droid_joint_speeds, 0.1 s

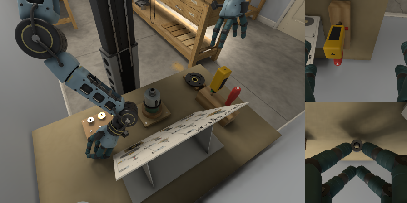R joints 24 35 -67 61 15 -86 55, 347 -439 857, -14 -73 -67, 98 -19 0, 11, tips 18 -12 131, 19 15 131, -19 6 130, -19 -6 130. L joints 55 60 -74 128 53 -79 -31, 426 184 1122, 30 -5 -95, 15 99 0, 112, tips 19 66 131, 19 -66 131, -19 -66 131, -19 66 131. Torso joints 945. Base. Camera 631 -408 1442, -43 42 -80, 67 74 2

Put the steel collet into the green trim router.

[-0.12, 0.49, 0.19, 0.82, 0.26, -0.13, -0.08, 1.00, 0.000, 0.000, 0.000, 0.000, 0.000, 0.000, 0.000, 0.000, 0.000, 0.000, 0.000, 0.000, 0.00, 0.00, 0.00, 0.01, 0.00, -0.01, 0.01, 0.00, 0.000, 0.000, 0.000, 0.000, 0.000, 0.000, 0.000, 0.000, 0.000, 0.000, 0.000, 0.000, 0.000, 0.000, 0.000, 0.00]
